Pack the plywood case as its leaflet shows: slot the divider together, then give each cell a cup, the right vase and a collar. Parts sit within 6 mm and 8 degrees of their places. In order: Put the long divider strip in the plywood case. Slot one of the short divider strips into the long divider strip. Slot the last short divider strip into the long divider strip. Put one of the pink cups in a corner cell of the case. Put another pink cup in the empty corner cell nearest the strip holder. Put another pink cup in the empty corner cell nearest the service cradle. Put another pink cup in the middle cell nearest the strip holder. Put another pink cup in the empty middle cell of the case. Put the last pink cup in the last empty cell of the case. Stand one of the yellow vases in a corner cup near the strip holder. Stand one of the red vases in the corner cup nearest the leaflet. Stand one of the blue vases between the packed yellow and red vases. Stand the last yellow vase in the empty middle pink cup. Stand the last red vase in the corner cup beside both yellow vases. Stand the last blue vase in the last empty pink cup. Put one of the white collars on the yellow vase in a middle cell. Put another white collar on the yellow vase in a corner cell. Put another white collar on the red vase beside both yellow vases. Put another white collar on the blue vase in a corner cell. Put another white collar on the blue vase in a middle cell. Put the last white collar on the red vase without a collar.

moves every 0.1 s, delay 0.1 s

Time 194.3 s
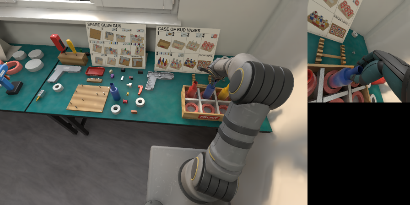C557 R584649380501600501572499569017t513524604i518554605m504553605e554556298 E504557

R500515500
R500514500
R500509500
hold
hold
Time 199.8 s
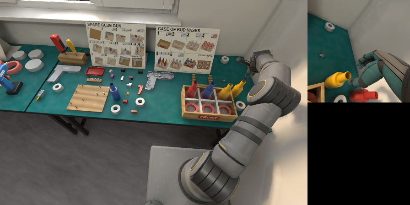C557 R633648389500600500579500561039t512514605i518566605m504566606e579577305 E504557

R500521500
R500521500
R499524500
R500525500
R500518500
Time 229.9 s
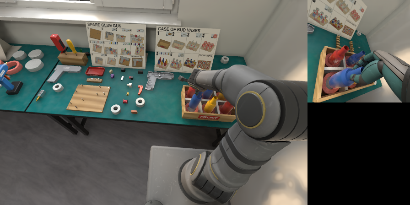C557 R558645358500600500572500569015t513524604i518549605m503554606e548546280 E504557

hold
hold
hold
hold
R498501501500500498500
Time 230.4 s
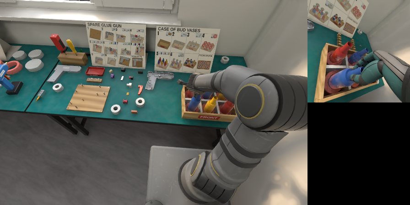C557 R558648358500600500572500569015t513524604i518549605m503554606e549547282 E504557

R496503502501500496500e504503508
R496506503501500496500e505504510
R499508502
R500511501
R500514500
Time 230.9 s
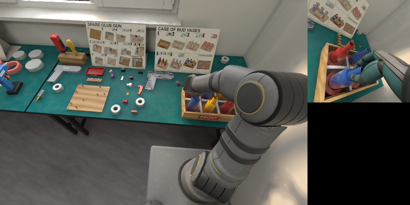C557 R557651359504600501572496569015t513524604i518549605m503554606e551549285 E504557

R500514500
R501512500
R501507500
hold
hold
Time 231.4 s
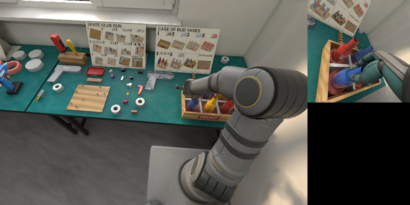C557 R557655359504600501572496569015t513524604i518549605m503554606e552550289 E504557

R500500500
hold
Rt499511497i499495498m501493497
Rt500504499i500498499m500498499
R501500500t500499500i500501500m500501500
Rt500499500i500501500m500501500
Rt500498500i500502500m500502500
Rt500498500i500503500m500502500
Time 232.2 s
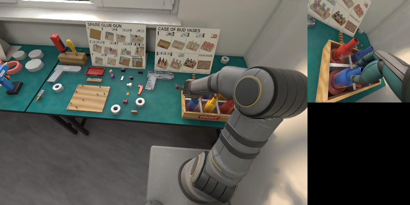C557 R557655359504600501572496569019t513522604i519551605m503556606e552550289 E504557

Rt500495500i500508500m500506500
Rt500492500i500511500m500508499
Rt500494500i499509500m500506499
Rt500497500
hold
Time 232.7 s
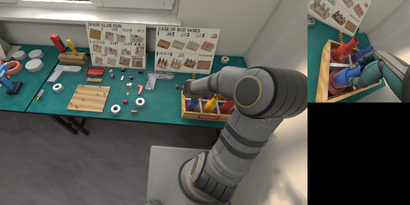C557 R557655359504600501572496569035t512515604i518563605m503564605e552550289 E504557

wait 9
R500500500
hold
hold
R500491501
R499481501t500497500i500503500m500503500
R492476505500499500500t500492500i500509500m500508500
R482479510500498500500t500486500i500514500m500513500
R467494518499496501500t500484500i500516500m500515500
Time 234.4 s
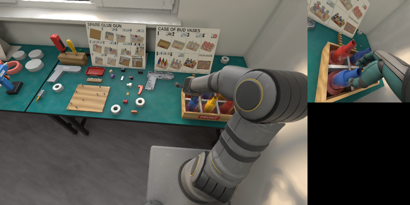C557 R555650360504600501572496569045t512511604i518568605m503568605e550548285 E504557

R454509524499494501500
R445520526499493501500
R441524525500493501500
R438525521500493501500e491527541
R437525517501492501500e487529538
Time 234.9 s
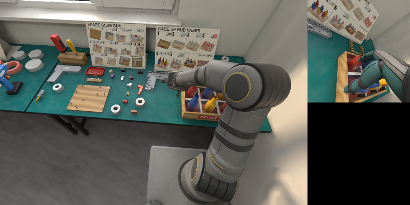C557 R534655369503600500566498575072t512497604i518582605m503581605e548557300 E504557

R436524514501492501500
R436523510500492501500
R435522507500493502500
R434522503500493502500
R434522500500493502500
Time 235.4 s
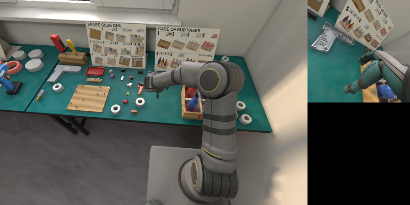C557 R506665374502600500557499582072t512496604i518582605m503581605e538569313 E504557

R435522497500492501500e467531515
R441520495500493501500e469530512
R449517494500494501500
R467511496
hold
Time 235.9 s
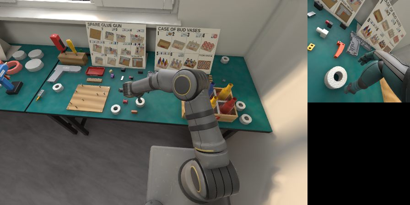C557 R481674372501600500549500587072t512496604i518582605m503581605e525581318 E504557

hold
hold
R501499500
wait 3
R501499500
hold
hold
R501510501
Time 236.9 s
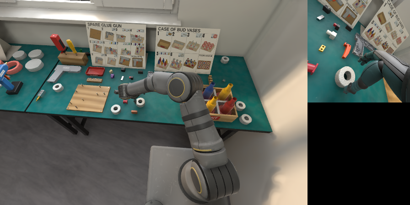C557 R478674372500600500548500588072t512496604i518582605m503581605e524582318 E504557

R501521501
R501526501
R501523500
R501519500
R502516500
